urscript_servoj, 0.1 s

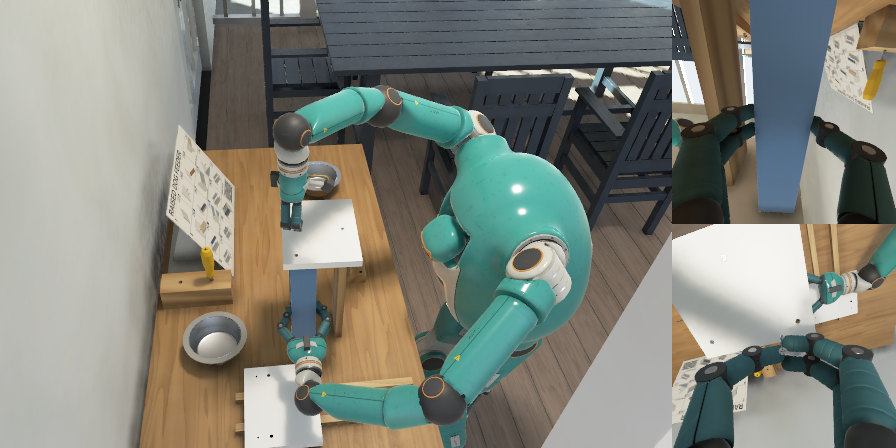R joints 133 18 -96 37 -52 101 150, 513 52 438, -1 0 -100, 23 97 -1, 0, tips 0 -8 129, 12 6 130, -12 5 129. L joints 65 53 -80 71 9 63 -32, 498 84 172, -2 -100 1, 100 -2 -2, 53, tips 0 34 145, 12 -35 146, -12 -36 146. Torso joints 476. Base. Camera 576 954 1283, -12 -72 -68, -99 13 4
servoj([2.3198, 0.3060, -1.6744, 0.6459, -0.9016, 1.7696, 2.6239]) # right
rq_move(255) # right
set_thumb([0.000, -0.008, 0.129]) # right
set_index([0.012, 0.006, 0.130]) # right
set_middle([-0.012, 0.005, 0.129]) # right
servoj([1.1318, 0.9313, -1.3960, 1.2347, 0.1569, 1.1020, -0.5635]) # left
rq_move(148) # left
set_thumb([0.000, 0.034, 0.145]) # left
set_index([0.012, -0.035, 0.146]) # left
set_middle([-0.012, -0.036, 0.146]) # left
set_torso([0.476])
set_base([0.000, 0.000, 0.0000])

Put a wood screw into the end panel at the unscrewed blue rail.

servoj([2.3081, 0.2907, -1.6824, 0.6535, -0.9100, 1.7401, 2.6558]) # right
set_thumb([0.000, -0.007, 0.129]) # right
set_index([0.012, 0.005, 0.129]) # right
set_middle([-0.012, 0.004, 0.130]) # right
servoj([1.1322, 0.9316, -1.3969, 1.2345, 0.1565, 1.1016, -0.5609]) # left
rq_move(178) # left
set_thumb([0.000, -0.006, 0.129]) # left
set_index([0.012, -0.004, 0.137]) # left
set_middle([-0.012, -0.002, 0.134]) # left
set_base([0.000, 0.000, 0.0001])
